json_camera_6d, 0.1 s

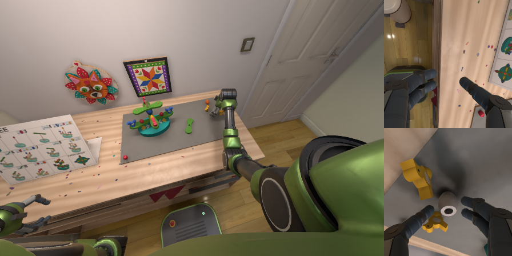R 156 -118 926, -30 51 81, -34 73 -59, 46, tips 0 -32 146, 12 30 146, -12 30 146. L -579 326 501, -6 38 92, -22 -91 36, 39, tips 0 29 146, 12 -27 146, -12 -27 146. Base. Camera 718, 0 -60 -80
{"right": {"position": [0.156, -0.118, 0.926], "rotation": [0.892, 0.450, 0.046, -0.339, 0.732, -0.591], "gripper": 0.046, "thumb": [0.000, -0.032, 0.146], "index": [0.012, 0.030, 0.146], "middle": [-0.012, 0.030, 0.146]}, "left": {"position": [-0.579, 0.326, 0.501], "rotation": [-0.973, 0.186, -0.137, -0.224, -0.905, 0.361], "gripper": 0.039, "thumb": [0.000, 0.029, 0.146], "index": [0.012, -0.027, 0.146], "middle": [-0.012, -0.027, 0.146]}, "base": [0.000, 0.000, 0.000]}

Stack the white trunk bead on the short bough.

{"right": {"position": [0.156, -0.110, 0.936], "rotation": [0.891, 0.451, 0.046, -0.340, 0.732, -0.590], "gripper": 0.037, "thumb": [0.000, -0.027, 0.146], "index": [0.012, 0.026, 0.146], "middle": [-0.012, 0.026, 0.146]}, "left": {"position": [-0.578, 0.326, 0.501], "rotation": [-0.973, 0.186, -0.138, -0.224, -0.905, 0.361], "gripper": 0.039, "thumb": [0.000, 0.029, 0.145], "index": [0.012, -0.027, 0.146], "middle": [-0.012, -0.027, 0.146]}, "base": [0.000, 0.000, 0.001]}
